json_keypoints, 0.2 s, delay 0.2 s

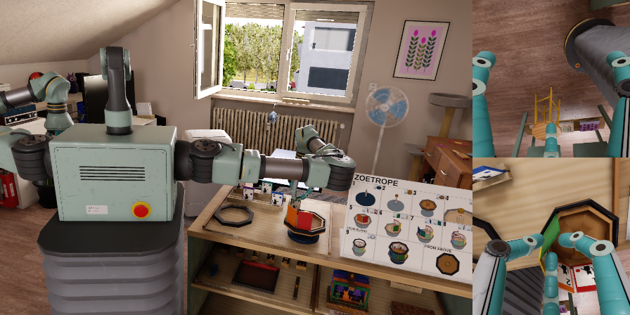R 302 -578 1028, 4 2 -100, -92 -38 -4, 22, tips 0 -19 146, 17 10 146, -16 10 146. L 355 280 1162, 0 0 -100, 0 -100 0, 142, tips 0 82 147, 71 -41 147, -71 -41 147. Base. Camera -808 -203 1588, 93 -11 -34, -10 -99 6
{"right": {"points": [297.1, -579.6, 1147.5, 321.5, -569.7, 1028.5, 282.6, -585.9, 1026.6], "thumb": [0.0, -19.0, 146.2], "index": [16.7, 9.7, 146.5], "middle": [-16.2, 9.6, 146.0]}, "left": {"points": [355.0, 279.5, 1281.8, 354.8, 198.5, 1161.8, 354.7, 360.6, 1161.8], "thumb": [0.0, 82.0, 146.6], "index": [71.1, -41.1, 146.5], "middle": [-71.1, -41.0, 146.5]}, "base": [0.0, 0.0, 0.000]}

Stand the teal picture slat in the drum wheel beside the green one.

{"right": {"points": [395.4, -554.1, 1154.8, 416.6, -551.1, 1034.9, 374.9, -555.6, 1034.8], "thumb": [0.0, -19.9, 146.4], "index": [16.0, 9.7, 146.7], "middle": [-16.4, 9.6, 145.9]}, "left": {"points": [355.9, 279.9, 1281.5, 355.6, 198.8, 1161.6, 355.6, 360.9, 1161.5]}, "base": [-0.1, -0.2, 0.000]}
